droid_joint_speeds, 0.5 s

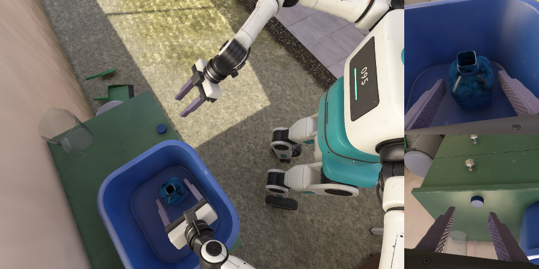R joints 94 12 -95 82 -115 57 -130, 623 69 114, 56 32 -77, -50 87 0, 60. L joints -56 109 32 92 150 -27 116, 572 362 72, 59 -49 -65, -64 -77 0, 96. Torso joints 347. Camera 458 410 767, 10 -35 -93, -97 -23 -1

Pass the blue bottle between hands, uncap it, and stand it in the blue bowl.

[0.00, 0.00, 0.00, 0.00, 0.00, 0.00, 0.00, 0.53, 0.73, -0.13, -0.34, 0.11, -0.35, -0.32, 0.42, 0.25, 0.000]
